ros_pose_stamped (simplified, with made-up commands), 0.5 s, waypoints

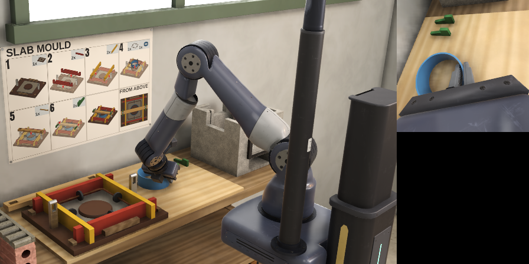R 530 22 35, 30 -64 -70, -92 -40 -2, 7. Base. Camera -774 1233 879, 65 -67 -35, -71 -71 4
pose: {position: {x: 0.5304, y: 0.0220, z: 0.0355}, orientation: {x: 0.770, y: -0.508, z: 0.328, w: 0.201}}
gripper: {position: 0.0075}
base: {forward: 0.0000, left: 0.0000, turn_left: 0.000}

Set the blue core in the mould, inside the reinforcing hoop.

pose: {position: {x: 0.5286, y: 0.0328, z: 0.1149}, orientation: {x: 0.775, y: -0.498, z: 0.335, w: 0.196}}
gripper: {position: 0.0001}
base: {forward: 0.0000, left: 0.0001, turn_left: 0.000}
